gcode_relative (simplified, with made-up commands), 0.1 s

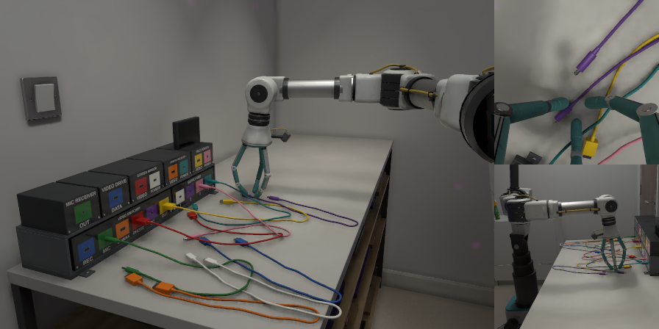R 607 -475 24, 11 -3 -99, 3 100 -3, 25, tips 0 -19 200, 17 10 199, -17 9 199. Base. Camera 199 549 393, 37 -89 -25, -93 -38 -1

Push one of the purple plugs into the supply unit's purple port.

G91 G1 X-0.4 Y-1.0 Z-5.8 A0.0 B0.0 C0.0 S25.3
